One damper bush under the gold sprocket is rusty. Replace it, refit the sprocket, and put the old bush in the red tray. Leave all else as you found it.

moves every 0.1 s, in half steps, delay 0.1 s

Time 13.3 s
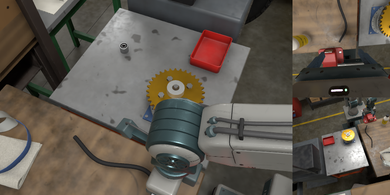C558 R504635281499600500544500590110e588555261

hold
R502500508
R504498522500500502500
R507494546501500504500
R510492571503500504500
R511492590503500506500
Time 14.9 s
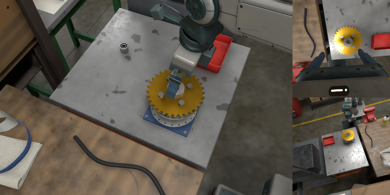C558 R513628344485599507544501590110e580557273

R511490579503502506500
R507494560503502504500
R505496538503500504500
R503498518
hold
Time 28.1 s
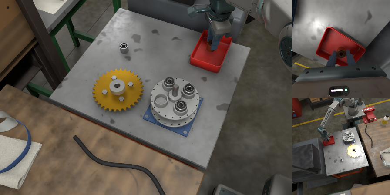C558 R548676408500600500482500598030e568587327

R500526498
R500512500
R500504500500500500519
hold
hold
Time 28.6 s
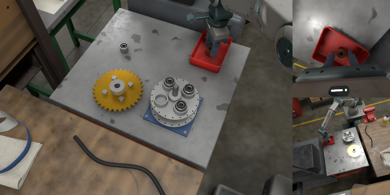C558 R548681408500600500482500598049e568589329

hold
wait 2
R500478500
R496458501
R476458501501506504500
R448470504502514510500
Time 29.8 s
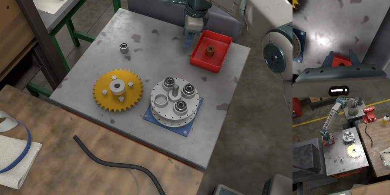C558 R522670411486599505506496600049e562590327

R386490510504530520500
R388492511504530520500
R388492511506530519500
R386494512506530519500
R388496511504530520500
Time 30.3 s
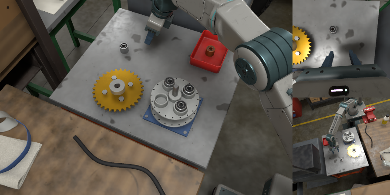C558 R491667413471595515536496593049e551598328

R400500511503528518500
R416504510505522515500
R444508507504514511500
R470510504502508508500
R488506502501504504500
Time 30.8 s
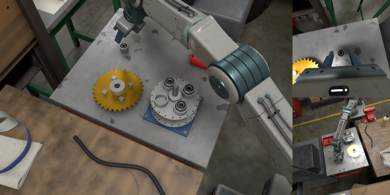C558 R469668416463590524554500584049e541610329

hold
R500500500
hold
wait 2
R502510498
R506524497
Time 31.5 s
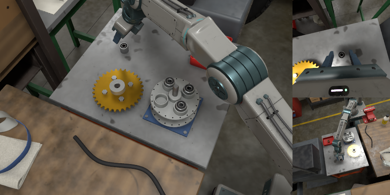C558 R468669416462589525555500584049e540611329

R505536495
R506540497
R502538498
R502532500
R500518500
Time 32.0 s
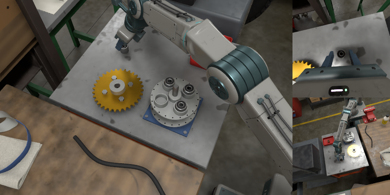C558 R469678415462589525555500584049e540610328

hold
hold
R500500500500500500460
R500500500500500500460
R500500500500500500465
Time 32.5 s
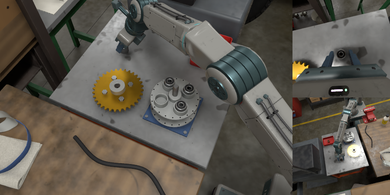C558 R469680415462589525555500584035e540611329

hold
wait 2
R500492500
R501484496
R510472480500496500500e504462479
R520464457500492500500
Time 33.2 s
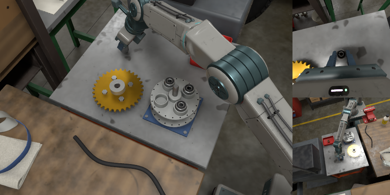C558 R470678414462589524555500584030e540610328

R532458433500486500500
R541458415500482500500
R545460408500480500500
R545464404498480498500
R545466404498480498500
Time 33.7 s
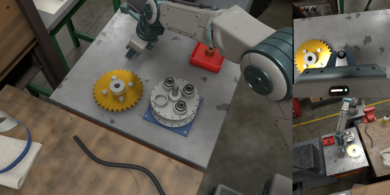C558 R479667394458589519542500591030e549587316

R547466405500480498500
R547468405500480500500
R545470404498480500500
R547470403498478498500
R547472405498478498500
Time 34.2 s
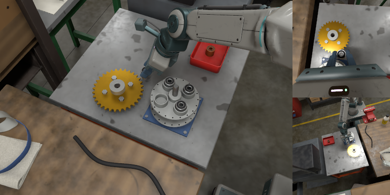C558 R492659368456589511524500597030e564568300

R541480415498482500500
R535488430498486500500
R523496453500490498500
R513502473500494498500
R504504489498496500500
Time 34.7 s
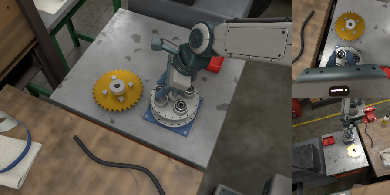C558 R501655349455589505511500599030e575560286

hold
R500500500
hold
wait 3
R500506500
R500514500
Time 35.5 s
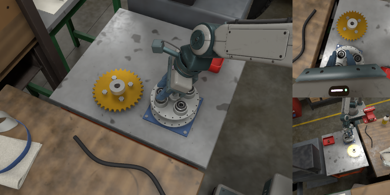C558 R501656348455589504509500600030e576560286

R500522500
R500524502
R500524500
R500524500
R502514500
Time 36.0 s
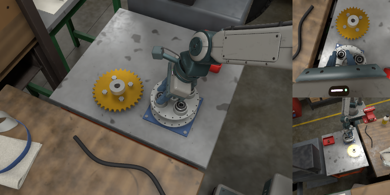C558 R501662348455589504510501600030e574561288

hold
hold
hold
R500504500500500498520
hold
hold
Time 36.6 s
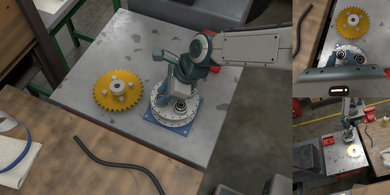C558 R501663348455589504509500600047e574561289

hold
hold
hold
R500484500
R498472500
R485474509499504494500
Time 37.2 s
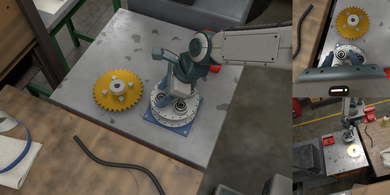C558 R501661348455589504510500600050e574561289

R469484518498510488522
R448496528494514481500
R436502537493518475500
R428510540493520473500
R428514540493522473500
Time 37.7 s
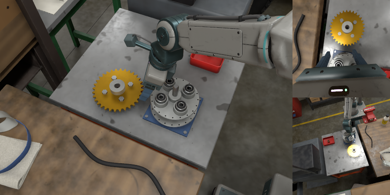C558 R489658355471595504521502598072e564565293

R428516540495522473500
R430518538495520473500
R437520534493518477500
R448522528494516481500
R467520519498510488500
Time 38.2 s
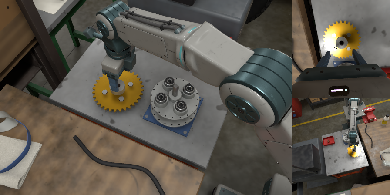C558 R471663365495600501540501592072e539586304

R481518510499504494500
R494508503
hold
hold
hold
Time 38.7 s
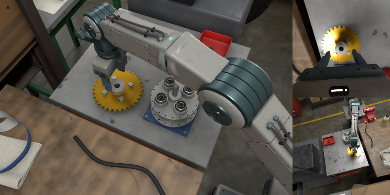C558 R467667367500600499543500590072e532596308

hold
R500506500
R500514500
R498526500
R500534500
R500538500
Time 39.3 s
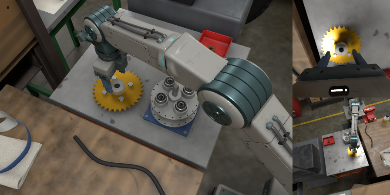C558 R467670367500600500543500590072e531596308

R500534500
R500526500
R502518500
R500508500
hold
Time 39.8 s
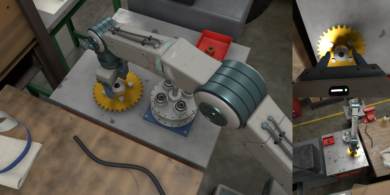C558 R467678367500600499543501590072e530598309

hold
R500500500502500500460
R500500500502500500460
R500500500500500500460
R502500500500500500490
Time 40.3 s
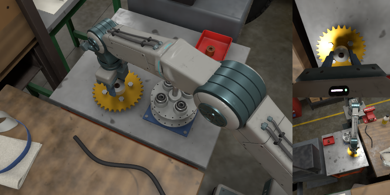C558 R467678367500600500543500590049e530598309

R502500500500500500490
R500500500500500500490
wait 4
R500490500
R502476500
R504444499
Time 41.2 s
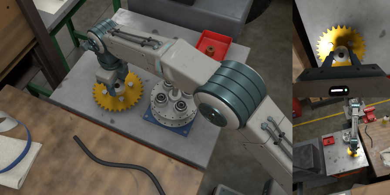C558 R467678367500600500543500590049e530598309

R509418496
R523400492
R539402489
R558414483
R575432475
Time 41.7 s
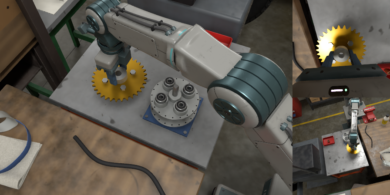C558 R472658365500600501543500590049e536589305

R588450469
R597468465
R599480467
R598486469
R588492471
